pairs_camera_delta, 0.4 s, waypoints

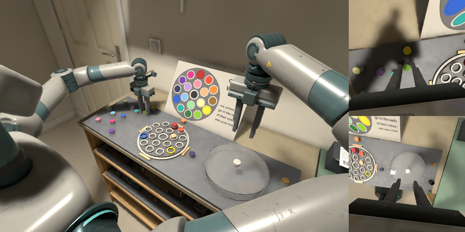R 223 46 621, 2 80 60, 81 34 -47, 44. L -162 -26 1071, 1 80 61, 81 34 -47, 32. Base. Camera 664, -1 -80 -61

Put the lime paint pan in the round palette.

R: position x=+0 y=+0 z=+0 rotation rx=+0.1 ry=+0.0 rz=+0.1 | L: position x=-1 y=-12 z=-9 rotation rx=-0.1 ry=+0.0 rz=-0.1 grip=-32 | base forward=+0 left=+0 turn_left=+0.0
